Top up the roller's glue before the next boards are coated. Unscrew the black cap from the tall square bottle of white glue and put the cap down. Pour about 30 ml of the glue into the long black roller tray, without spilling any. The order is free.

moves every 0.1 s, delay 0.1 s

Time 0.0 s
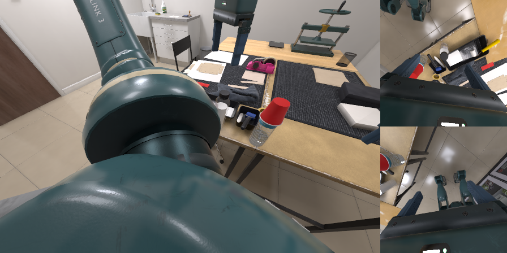C547 R569537264500600500530500404110e582495192 L523534354500600499470501595110e450491342

hold
R500497500 L500497500
R500490500e500491500 L500490500e500491500
R500482500e500482500 L500482500e500482500
R500475500e500476500 L500476500e500476500
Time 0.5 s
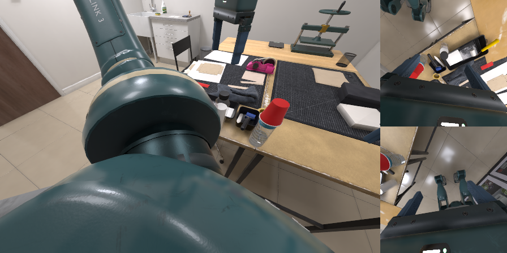C547 R569537264500600500530500404110e582495192 L523533354500600499470501595110e450491342

R500474500e499476500 L500474500e500476499
R500475500e499477500 L500475500e501477499
R500481500e500480500 L500481500e500480500
R500489500e502485500 L500489500e499485502
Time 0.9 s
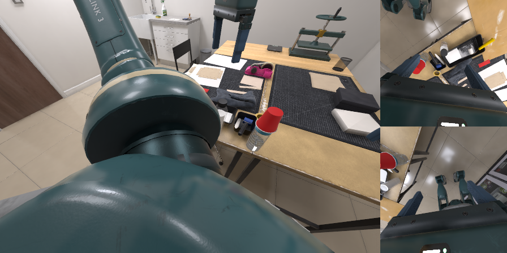C547 R569535264500600500530500404110e582495192 L523532354500600499470501595110e450492342

hold
hold
R500501500
hold
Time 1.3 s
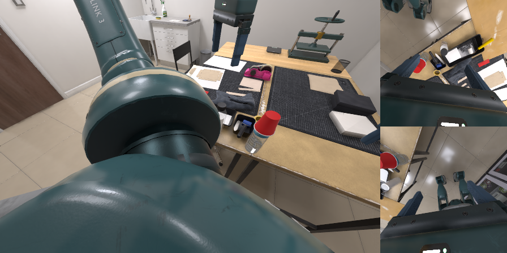C547 R569538264500600500529500404110e582495192 L523534354500600499470501595110e450491342

hold
L501500500
L503502499499500500500
L506505497498500499500
L510509494497500498500e505507509
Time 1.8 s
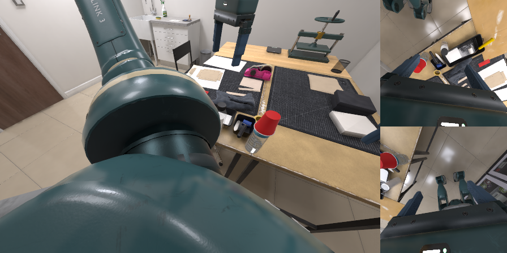C547 R569537264500600500529500404110e582495192 L524534353500600498470502595110e450491342

L514512492496500498500e508511513
L518515489494500498500e511514516
L521518486493499497500e513517517
L523520483491498496500e513521519
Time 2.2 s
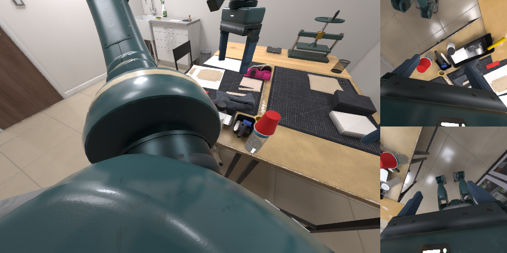C547 R569537264500600500529500404110e582495192 L531541349504599490470511595110e455497349

L524522480489497495500e514526521
L525523477487497495500e514530521
L525523474485495495500e514534520
L524523472483493495500e513541519
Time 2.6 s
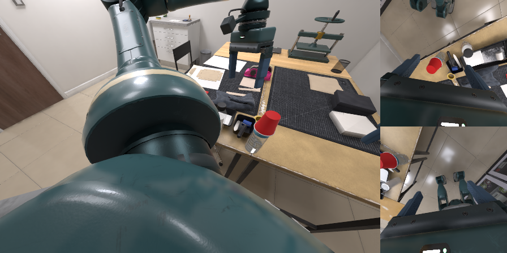C547 R569537264500600500530500404110e582495192 L541550339511596473466529589110e461509357

L522521470481491495500e511546517
L520519470479489496500e509551514
L518516471477487496500e503553509
Re500501501 L516514474475484497500e499557504
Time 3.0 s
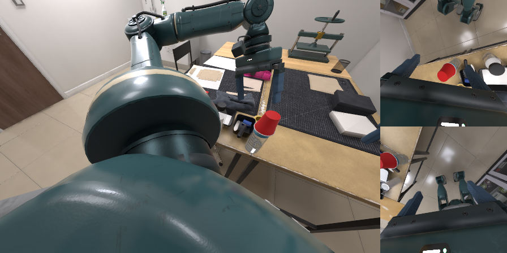C547 R569537264500600500530500404110e582495192 L548557328520585452457552574110e464523362

L514510477474482498500e496559499
L510508483473480500500e490560492
L507505489472478500500e485558485
L504504496471477502500e479552480
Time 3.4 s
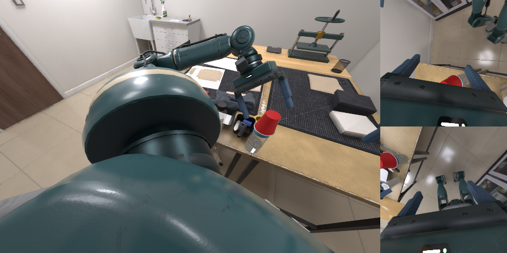C547 R569538264500600500529500404110e582495192 L554561319539559429441575530110e461553360

L500504503471475504500e475549474
L497503510471474505500e472544469
L493505517472473505500e468539463
L489507522472473505500e466533459
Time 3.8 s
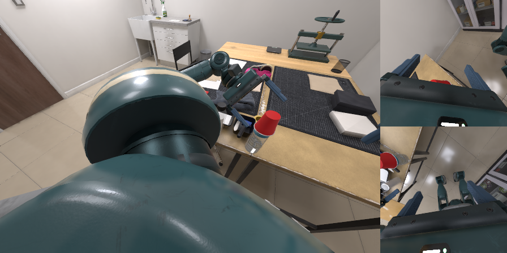C547 R569537264500600500530500404110e582495192 L553562322560535428435573481110e452568352

L484508526473472506500
L479509529474472507500
L474510531476473507500
L471511531478474506500
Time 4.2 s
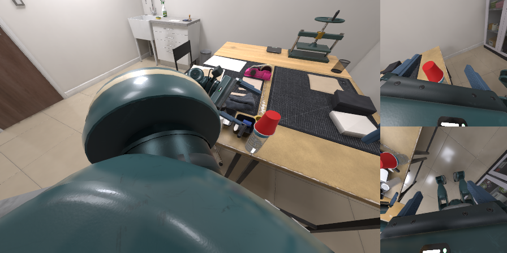C547 R569537264500600500530500404110e582495192 L545566335585516451449547428110e434580329

L468511530480474506500
L466510528482476505500
L464509526484477505500
L465509523486479504500
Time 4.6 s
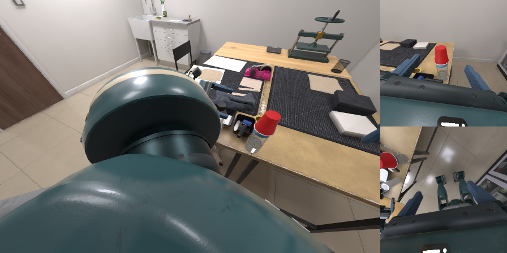C547 R569537264500600500529500404110e582495192 L533570346596514476473523407110e425580314

L466507520489481504500
L469505517491483504500
L472504513492486503500
L476503511493488502500
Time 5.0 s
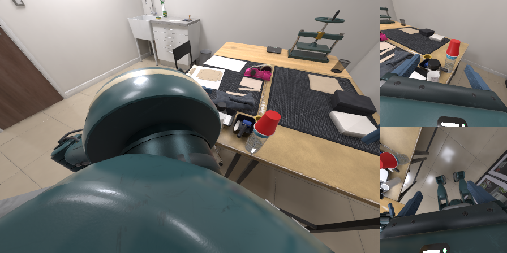C547 R569537264500600500529500404110e582495192 L518573355598519502501505400110e417575296

L481502508495491502500
L487501505497493501500
L493500503
L497500501
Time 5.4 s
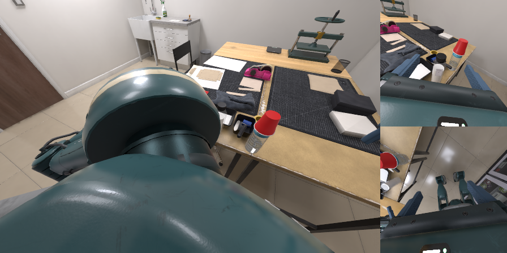C547 R569537264500600500530500404110e582495192 L512574358597520511511500401110e415573292

L499500500500500501500
L500500500
L501500500500500500500
L501502500
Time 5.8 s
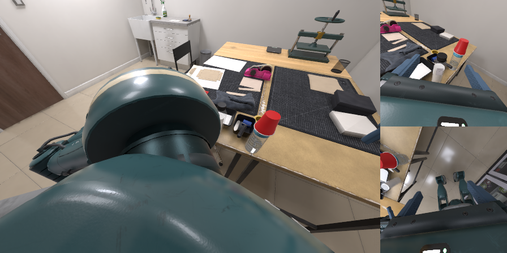C547 R569537264500600500530500404110e582495192 L511573358597521511511500401110e415572291

L500511500e507513495
L500521500e514523491
L500529500e521531487
L501534499e521528487
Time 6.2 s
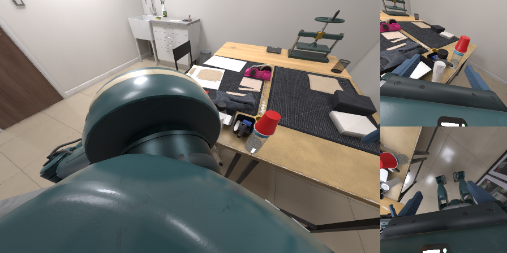C547 R569537264500600500530500404110e582495192 L512579358597521511511500401110e418578289

L501535499e516520489
L500532499
L500527500
L500522500
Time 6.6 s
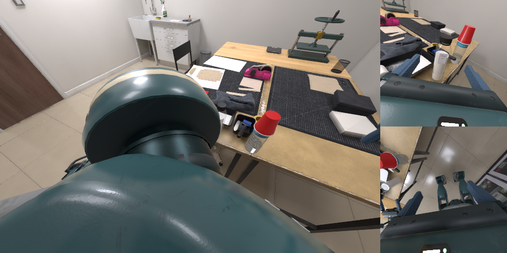C547 R569538264500600500529500404110e582495192 L512593358597520511511500401110e425587284

L500513500
L500505500
hold
hold
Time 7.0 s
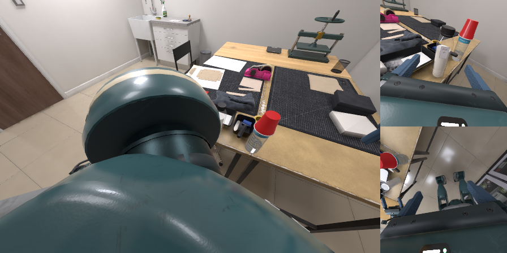C547 R569538264500600500529500404110e582495192 L512598358597520511511500401110e426589283

R500500500500523500460 L510502501500500500464
R500500500500546500460e491486497 L520506503
R500500500500557500460 L530509505
R500499500500557500464 L534511505
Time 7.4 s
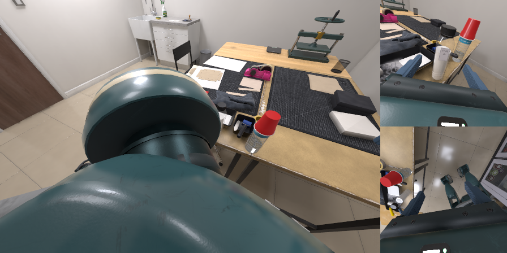C547 R569537264500600500488500401094e581493191 L517599358597520511511500401096e428590285

R501500500500557500500e488483497 L536511505
R501500500500557500500 L534510505
R500500500500557500500 L530509505
R500500500500557500500e484482498 L525508503
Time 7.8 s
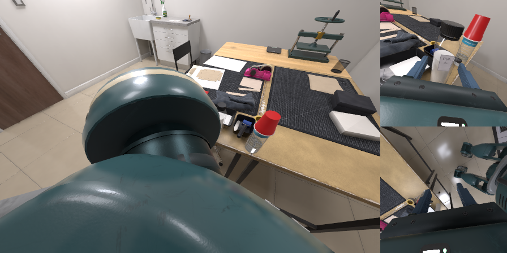C547 R569537264499600500414499450062e575484190 L533604361597520511511500401074e435596294

R500500500500558500500 L519506502
R500499500500558499500 L513504502500500501460
R500500500500557499500e481483500 L507502502500500500460
R500500499500557500500 L503500500500500500460
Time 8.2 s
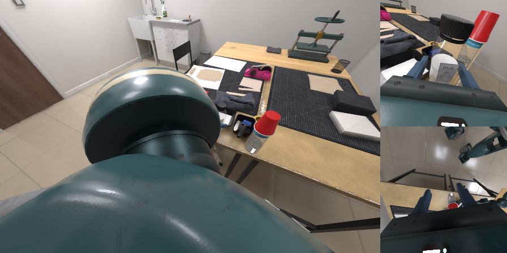C547 R569538264500600500402500520062e569479190 L539606361597521511511500401069e437598297

R500500499501557500500 L500500499500500500460
R501500500501557500500e476484503 L500500500500500500460
R500500500500557500500 L500500500500500500490
R500499500500554500500 L500501500500500500490
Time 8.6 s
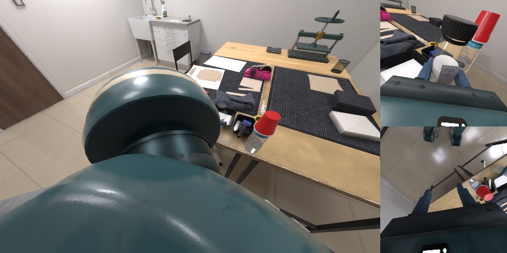C547 R569538264499600500457499590062e558470191 L540606361597521511511500401046e437598298

R500499500500535500500e490495503 L500500500500500500490
L500501500500500500490
hold
R500500500
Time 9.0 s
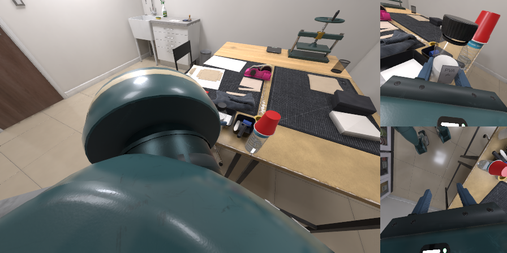C547 R569537264499600500486500599062e555469192 L540606361597521511511500401046e437598298

hold
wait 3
L500491500
L500480500
L500470501
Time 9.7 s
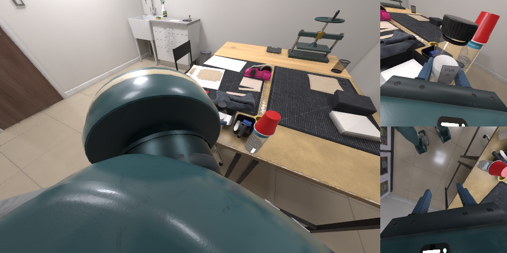C547 R569537264499600500486500599062e555469192 L540602361597521511511500401046e436597299

L500468500
L500470500
L500475500
L500485501
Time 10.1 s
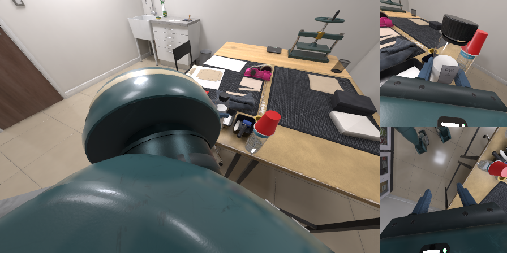C547 R569537264499600500486500599062e555469192 L540591361597521511511500401046e433593303

hold
hold
hold
R498503504500504500500 L503499488500504500500
R495506508500507499500 L507499475500508500500
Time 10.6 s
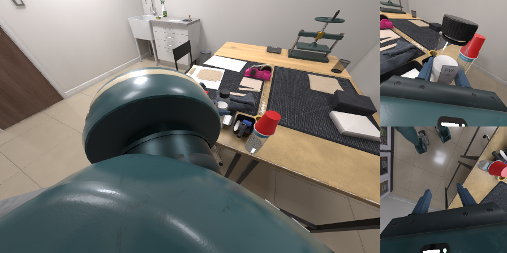C547 R569537264499600500486500599062e555469192 L540590361597521511511500401046e433593304

R492509513500510499500 L511500463500512500500
R491511515500513500500 L513500456500515500500
R490514519500515500500 L515499450500517500500
R488516522500517500500e499507522 L517499445500519500500
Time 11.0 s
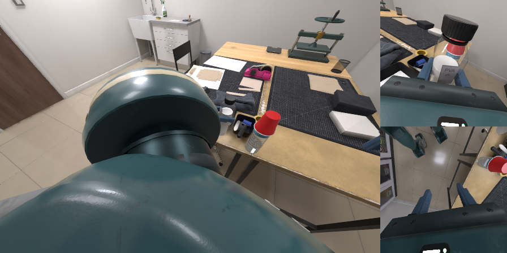C547 R566541270500600500503500600062e552469200 L544590345598521493493500400046e432593303

R486517523500518500500e499509523 L517499443499520500500
R487517524501519500500e499510523 L516499442500520500500
R486517524501519500500e502511523 L515499442500520500500
R486516524501519500500e505513522 L515499444500519500500
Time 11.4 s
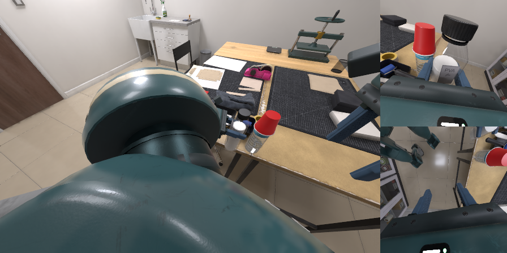C547 R561548280500600500529500596062e552473210 L551589321592521466465500406046e435593307

R487515522500518500500e500512522 L514499447500518500500
R489514520500516500500e498512520 L513500452500517500500
R490512517500514500500e500512516 L510500458500515500500
R492510514501512500500e503511513 L509500465500512500500
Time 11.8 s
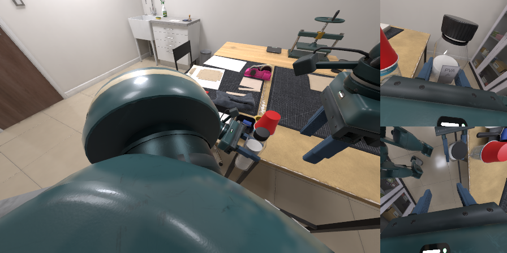C547 R556554289500600500552500586062e553479218 L556589300580521444443500418046e441596314

R493508511501509500500e503509510 L507499472500509500500
R494506509500507500500e502508509 L506499479500507500500
R497504505500504500500 L503499488500505500500
R499501502
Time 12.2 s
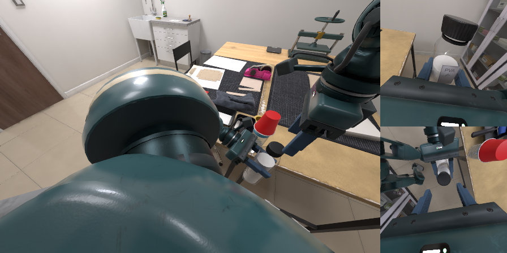C547 R553557293500600500561500579062e553482221 L558589289573521435434500425046e446597317

hold
hold
R499509500500500500494e506505501
R499519499e512510502
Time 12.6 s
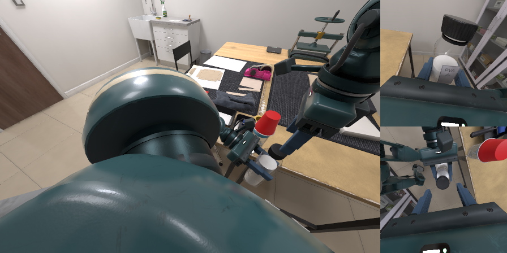C547 R553558293500600500563500578062e553482222 L558589288572521433432500427046e447598317

R499523499e511511503
R499521499e510511503
R498517499e509510503
R499513499e508508502
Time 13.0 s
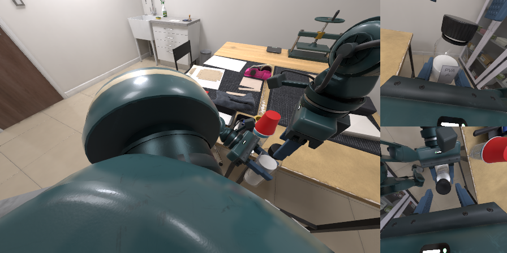C547 R553567293500600500563500578056e559487223 L558589288572521434432500427046e447598317

R500507500e505505501
hold
hold
R500500500500500500460
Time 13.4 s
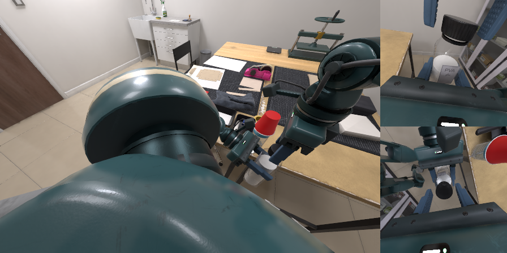C547 R552570293500600500563500578056e560489224 L558589288572521434432500427046e447598317

R500500499500500500460
R500500500500500500460
R500499500500500500460
R499500500500500500461
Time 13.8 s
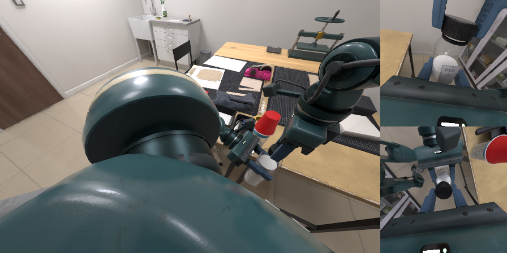C547 R553570293500600500563500578038e560489223 L558589288572521433432500427046e447598317

hold
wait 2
R499499500500477500500
R499499500500454500500
R500500499499441500500
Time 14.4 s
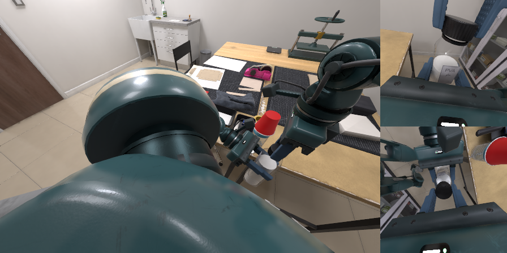C547 R552569293500600500555499584038e561489223 L559589288573521434433500426046e446598317

R500500499499439500500
R500499500499440500500
R500499500500442500500
R499499500500442501500
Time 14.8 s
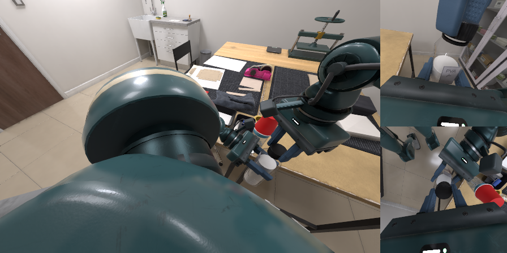C547 R552569293501600500475500597038e567496223 L558589288572520434432500427046e446598317

R499499500499442500500
R499499500499443500500
R499499500500443501500
R499499500500442501500
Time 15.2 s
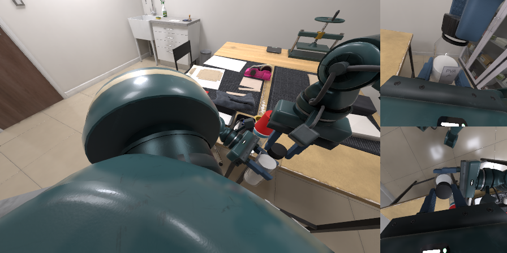C547 R553569293501600500407501538038e573503222 L558589288572520433432500427046e446598317

R499499500499442501500
R499499500499442501500
R499499500499443501500
R499499499500443501500
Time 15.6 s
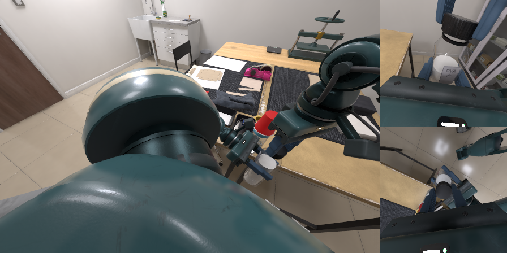C547 R553569293501600500410501457038e576509222 L558589288572520433432500427046e446598317

R498499500500442501500
R498499500499442501500
R498499500499442500500e501507502
R498499500499442501500
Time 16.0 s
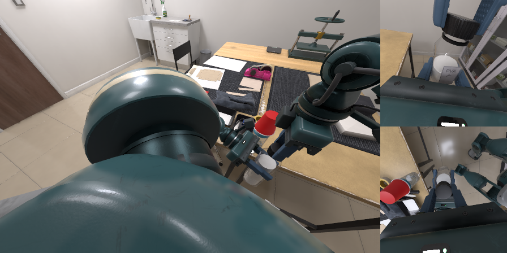C547 R553569293501600500470500405038e577513223 L558589288572520433432500427046e446598317

R498499499499442501500
R498499499499442501500
R498499499499442500500
R498499499499442500500
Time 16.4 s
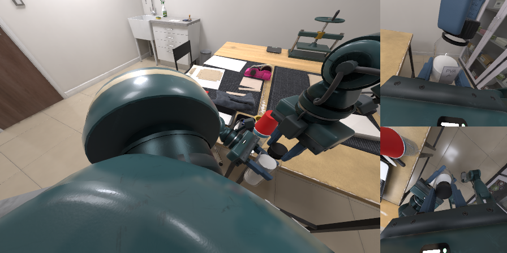C547 R553569293500600500541500409038e578516223 L558589288572520433432500427046e446598317

R498499500499442500500
R498499500499442500500
R499499500499446500500
R499497499499465501500
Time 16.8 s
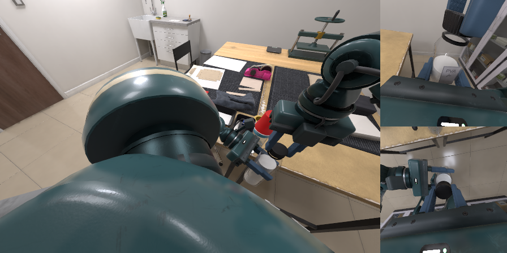C547 R553568293501600500595500468038e579519223 L558589288572521434432501427046e446598317

R499494500
R499495500500498500500
hold
hold
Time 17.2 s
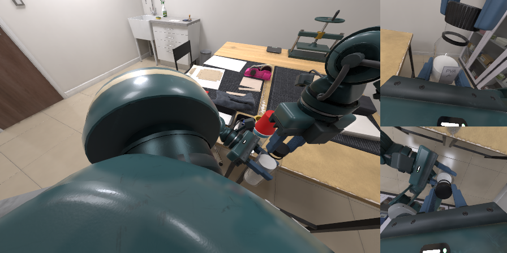C547 R552567293500600500600500499038e579519224 L558589288572520433432500427046e446598317

R500500500500500500500
R500498500
R501488500
R505479502501501500500
R520480507503504498500
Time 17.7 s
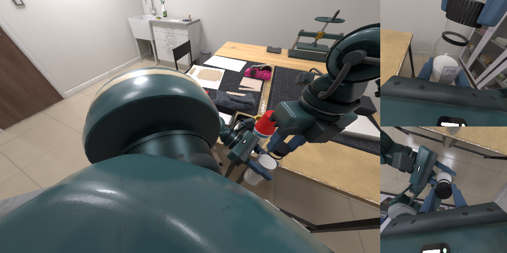C547 R553565293500600500600500499038e578519224 L558589288572521434432500427046e446598317

R535488512505506497500
R545504516508509496500
R548518518511511495500 L500499501500499500500
R547529518512512495500 L497499509502497500500
